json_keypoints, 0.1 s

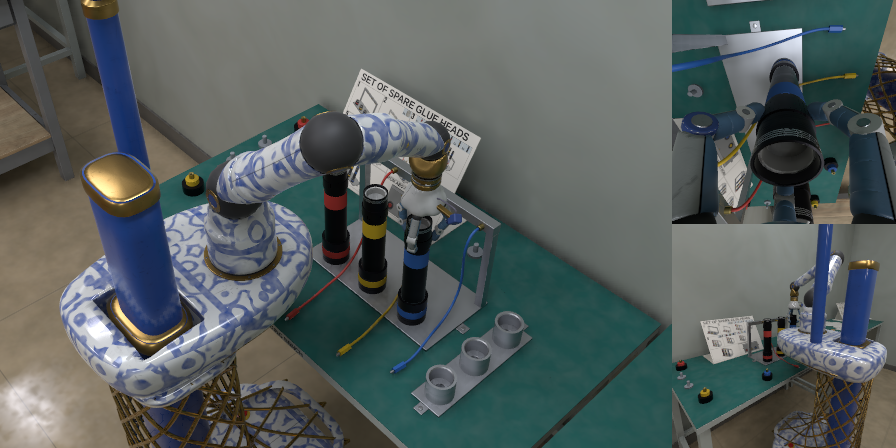R 368 -203 977, -1 1 -100, -82 57 1, 51, tips 0 -30 145, 28 19 146, -30 19 146. Base. Camera -568 -990 2132, 49 55 -68, 74 -67 0
{"arm": {"points": [368.3, -204.7, 1097.2, 396.7, -223.0, 976.8, 338.6, -183.0, 977.7], "thumb": [0.0, -30.4, 145.3], "index": [28.3, 18.5, 146.1], "middle": [-30.0, 19.2, 146.0]}, "base": [0.0, 0.0, 0.000]}

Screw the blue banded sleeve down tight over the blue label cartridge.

{"arm": {"points": [368.2, -204.9, 1097.6, 390.2, -219.5, 977.3, 345.1, -186.7, 978.0], "thumb": [0.0, -3.3, 133.2], "index": [-11.5, -1.0, 122.1], "middle": [11.0, 0.1, 122.0]}, "base": [0.1, 0.1, 0.000]}
